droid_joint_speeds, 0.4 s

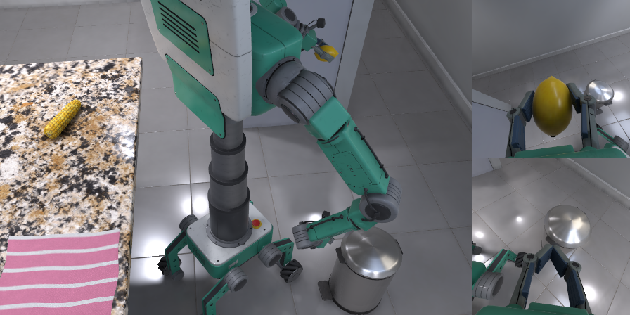R joints 28 40 50 84 137 -69 146, 204 -347 568, 71 2 -71, 3 -100 0, 0. L joints 105 26 55 127 16 50 103, 480 24 1050, 64 -50 -58, -62 -79 0, 52. Torso joints 431. Base. Camera -607 -827 1951, 42 53 -74, 79 -61 0

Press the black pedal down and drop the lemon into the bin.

[0.00, 0.00, 0.00, -0.01, -0.01, 0.00, 0.01, 1.00, 0.00, -0.01, 0.00, 0.00, 0.01, 0.01, 0.00, 0.56, 0.000, 0.196, 0.140, -0.614]
